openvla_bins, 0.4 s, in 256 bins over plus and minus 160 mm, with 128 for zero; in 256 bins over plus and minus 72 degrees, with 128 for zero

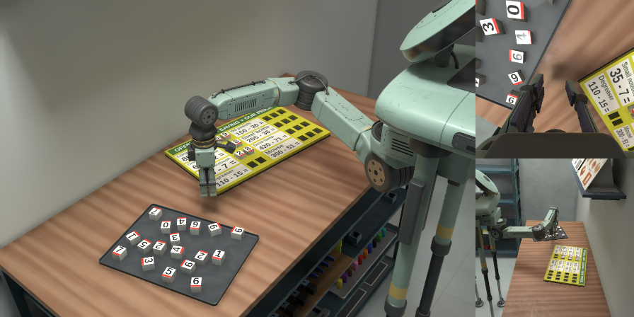R -86 78 1519, 4 82 58, -7 -57 82, 40. Base. Camera 1025, -4 -82 -57

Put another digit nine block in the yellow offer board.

104 181 93 129 142 137 84 128 128 128
